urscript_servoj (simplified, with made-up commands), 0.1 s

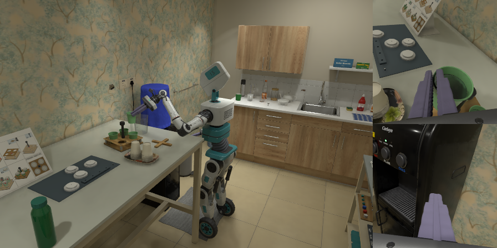R joints 56 60 -122 81 -114 -46 3, 487 -270 776, 72 64 -28, 67 -75 0, 0. L joints 112 98 -60 98 43 -97 -126, 318 762 1335, 42 78 -47, 90 -31 31, 7. Torso joints 394. Base. Camera -999 2051 1920, 52 -78 -34, -83 -56 2
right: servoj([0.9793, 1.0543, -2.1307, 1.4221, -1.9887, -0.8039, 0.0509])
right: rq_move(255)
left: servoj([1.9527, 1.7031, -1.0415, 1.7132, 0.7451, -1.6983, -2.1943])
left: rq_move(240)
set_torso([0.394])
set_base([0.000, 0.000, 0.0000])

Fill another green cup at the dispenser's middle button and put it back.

right: servoj([0.9795, 1.0541, -2.1309, 1.4217, -1.9889, -0.8037, 0.0519])
right: rq_move(254)
left: servoj([1.8876, 1.6798, -1.0856, 1.6023, 0.6240, -1.6336, -2.1043])
left: rq_move(255)
